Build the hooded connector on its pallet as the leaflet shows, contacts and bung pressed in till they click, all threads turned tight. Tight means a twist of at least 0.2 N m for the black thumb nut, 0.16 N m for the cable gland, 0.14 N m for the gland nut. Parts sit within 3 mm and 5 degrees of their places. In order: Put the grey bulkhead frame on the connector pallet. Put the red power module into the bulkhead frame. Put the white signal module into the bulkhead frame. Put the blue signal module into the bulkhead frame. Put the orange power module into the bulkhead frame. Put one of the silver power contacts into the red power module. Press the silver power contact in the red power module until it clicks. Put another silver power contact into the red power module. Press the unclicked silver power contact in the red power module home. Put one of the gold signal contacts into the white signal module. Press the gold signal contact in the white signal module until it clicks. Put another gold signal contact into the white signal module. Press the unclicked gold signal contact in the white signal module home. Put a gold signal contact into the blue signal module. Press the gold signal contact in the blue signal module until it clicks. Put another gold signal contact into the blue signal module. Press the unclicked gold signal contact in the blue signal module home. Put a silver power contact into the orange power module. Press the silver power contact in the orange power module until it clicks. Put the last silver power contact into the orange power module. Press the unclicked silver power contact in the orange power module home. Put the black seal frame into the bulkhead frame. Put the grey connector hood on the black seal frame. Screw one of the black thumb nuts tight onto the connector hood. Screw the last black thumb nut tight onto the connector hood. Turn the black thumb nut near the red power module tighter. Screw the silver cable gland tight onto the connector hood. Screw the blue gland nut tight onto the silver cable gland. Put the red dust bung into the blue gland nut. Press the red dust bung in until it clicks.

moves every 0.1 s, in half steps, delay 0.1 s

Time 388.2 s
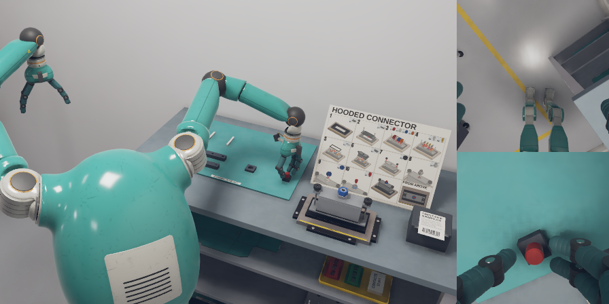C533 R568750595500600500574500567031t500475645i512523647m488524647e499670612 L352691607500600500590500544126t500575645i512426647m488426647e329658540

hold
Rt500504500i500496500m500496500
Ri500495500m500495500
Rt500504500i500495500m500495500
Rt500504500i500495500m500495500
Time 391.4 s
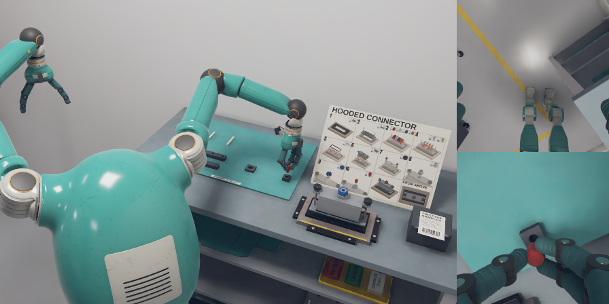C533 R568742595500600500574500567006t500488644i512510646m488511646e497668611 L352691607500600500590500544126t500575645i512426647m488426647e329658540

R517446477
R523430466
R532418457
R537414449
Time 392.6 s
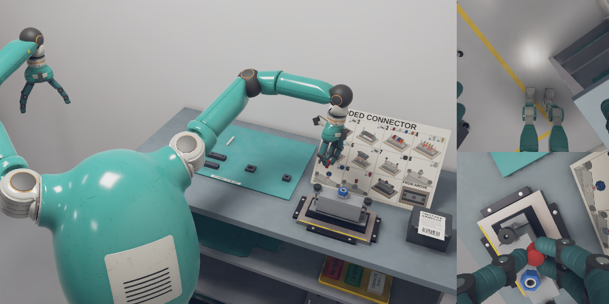C533 R596711555500600500573500568006t500488644i512510646m488511646e531661590 L352691607500600500590500544126t500575645i512426647m488426647e329658540

R546524439
R537524450
R526520465
R516512478
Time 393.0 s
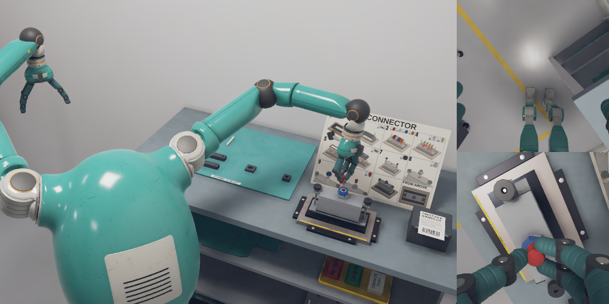C533 R604716545499600500573500569006t500488644i512510646m488511646e540664583 L352691607500600500590500544126t500575645i512426647m488426647e329658540

R507506490
R502502496
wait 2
R500502500
R501506503
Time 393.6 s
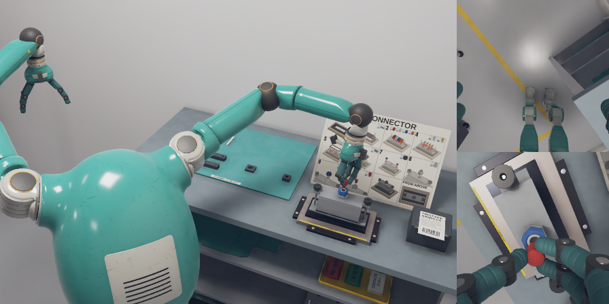C533 R605717543500600500573500569006t500488644i512510646m488511646e542665580 L352691607500600500590500544126t500575645i512426647m488426647e329658540

R500510504
R501512503
R500510500
R500510500
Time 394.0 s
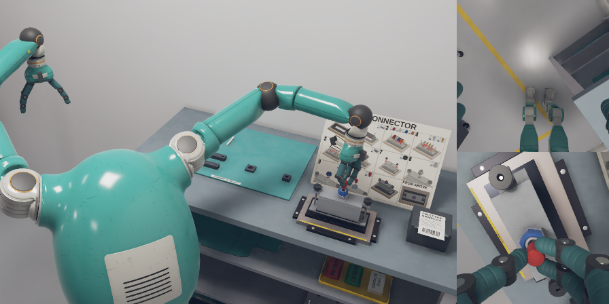C533 R606719543500600500573500569006t500488644i512510646m488511646e542665581 L352691607500600500590500544126t500575645i512426647m488426647e329658540

R500508500
R500508500
R500510500
R500510500
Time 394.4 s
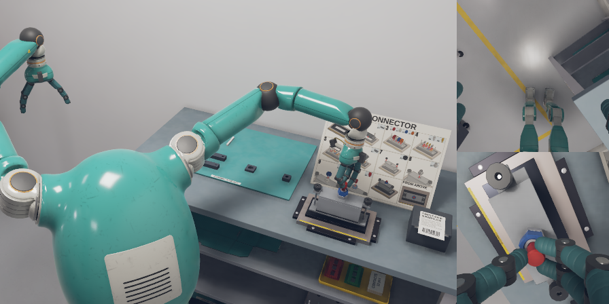C533 R605721543500600500573500568006t500488644i512510646m488511646e542665581 L352691607500600500590500544126t500575645i512426647m488426647e329658540

R499510502
R499512502
R500512500
hold
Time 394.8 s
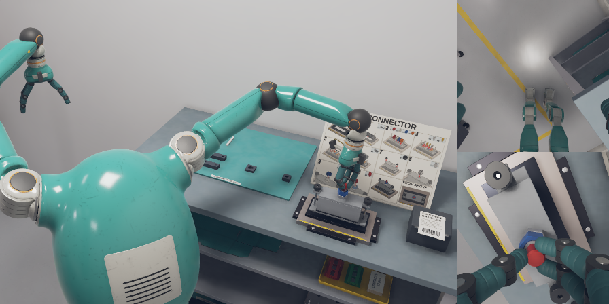C533 R605722543500600500573500569006t500488644i512510646m488511646e542665581 L352691607500600500590500544126t500575645i512426647m488426647e329658540

hold
R499504502t500516492i500485493
R499500502t500508497i500493498m500493498
Rt500499500i500501500m500501500
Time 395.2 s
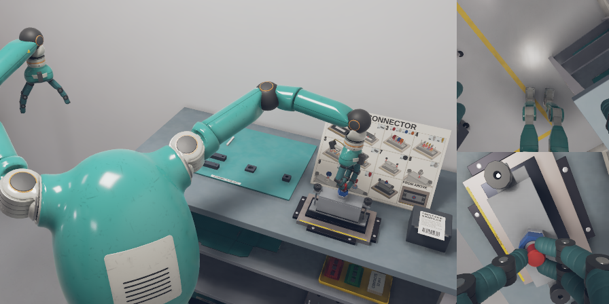C533 R605722543500600500573500569006t500488644i512510646m488511646e542665581 L352691607500600500590500544126t500575645i512426647m488426647e329658540

R500498500t500499500i500502500m500502500
R500486500t500498500i500503500m500503500
R502474501t500498500i500503500m500503500
R508468508
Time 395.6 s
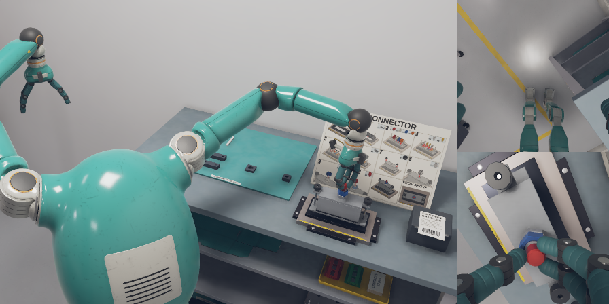C533 R605720543500600500573500569012t500485645i512513647m488514646e542665581 L352691607500600500590500544126t500575645i512426647m488426647e329658540

R514472513i500503500m500502500
R518486514t500499500m500502500
R518500514t500498501i500502500m500502500
R511508511
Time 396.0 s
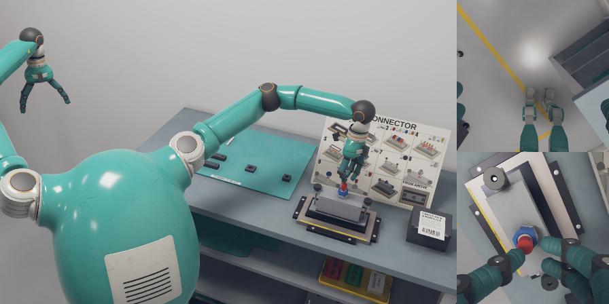C533 R608715545500600500573500569015t500484645i512516647m488516646e543665579 L352691607500600500590500544126t500575645i512426647m488426647e329658540

R503512503i500501500
R500514500t500499500
R500514500
R498512499
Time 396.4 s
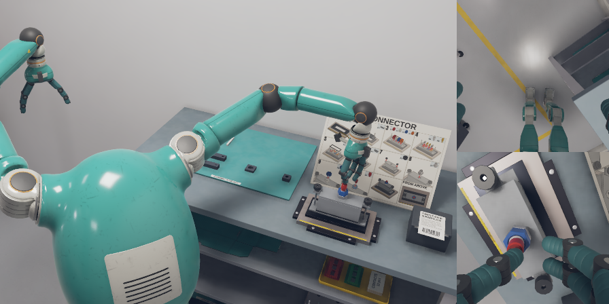C533 R609718546500600500573500569018t500482645i512517647m488517646e543666579 L352691607500600500590500544126t500575645i512426647m488426647e329658540

R496516498t500498501
R496518498
R496520498t500495503
R496522498t500493503
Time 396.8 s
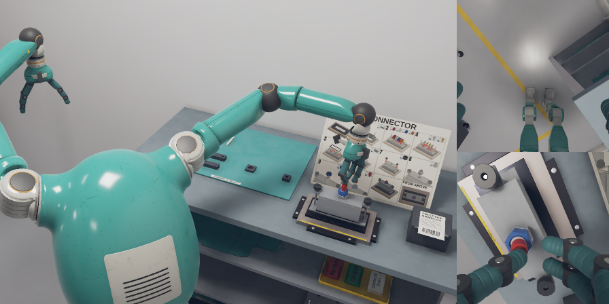C533 R609719546500600499573500569013t500487643i512517647m488517646e543666580 L351691607500600500590500544126t500575645i512426647m488426647e329658540

R498524499t500491504
Rt500489505
R500516500t500490504
Rt500489504
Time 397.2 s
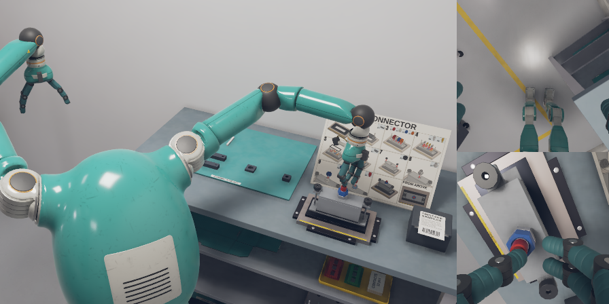C533 R608720545500600499573500569015t500486644i512517647m488517646e543666580 L351691607500600500590500544126t500575645i512426647m488426647e329658540

Rt500488504
R498512499t500488505
R498500499t500487505
R497484501t500482504i500504500m500504500
R491460505t500474501i500513500m500513500
R486438513t500480498i500520500m500521500
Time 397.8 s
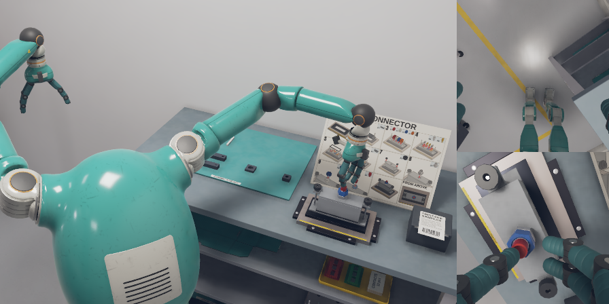C533 R608719546500600500573500569026t500475648i512518647m488518646e543666580 L352691607500600500590500544126t500575645i512426647m488426647e329658540

R479434524t500483497i500525500m500526500
R475440528t500484498i500526500m500526500
R473452528
R476464525
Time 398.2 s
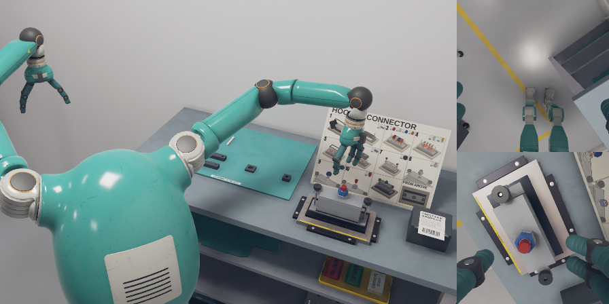C533 R604705550500600500573500569076t500451646i512544647m488544647e539664583 L352691607500600500590500544126t500575645i512426647m488426647e329658540

R481474518t500498500
R488482512m500502500
R494492508
R499498502
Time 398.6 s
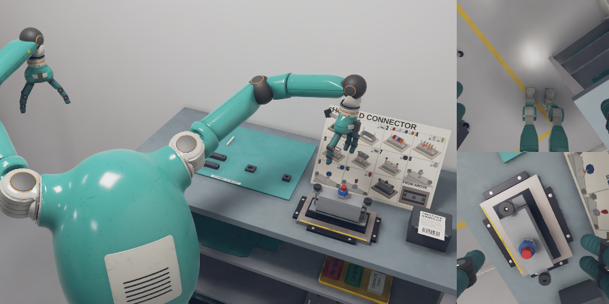C533 R600699554500600500573500569092t500445645i512553647m488553647e536662586 L352691607500600500590500544126t500575645i512426647m488426647e329658540

hold
hold
hold
hold
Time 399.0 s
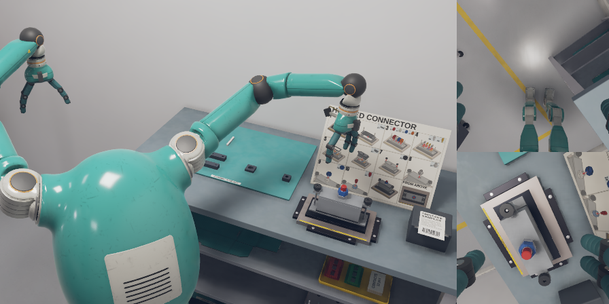C533 R600699554500600500573500569092t500445645i512553647m488554647e536662586 L352691607500600500590500544126t500575645i512426647m488426647e329658540

hold
hold
hold
hold
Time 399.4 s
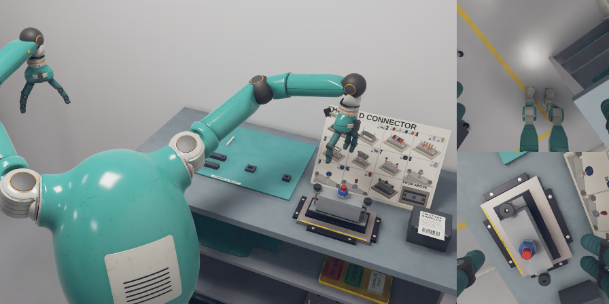C533 R600699554500600500573500569092t500445645i512553647m488554647e536662586 L352691607500600500590500544126t500575645i512426647m488426647e329658540

hold
hold
hold
hold
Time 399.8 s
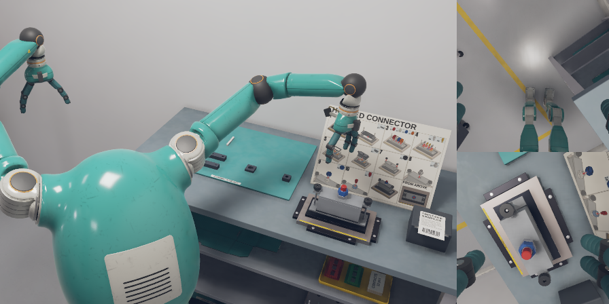C533 R600699554500600500573500569092t500445645i512553647m488554647e536662586 L352691607500600500590500544126t500575645i512426647m488426647e329658540

done
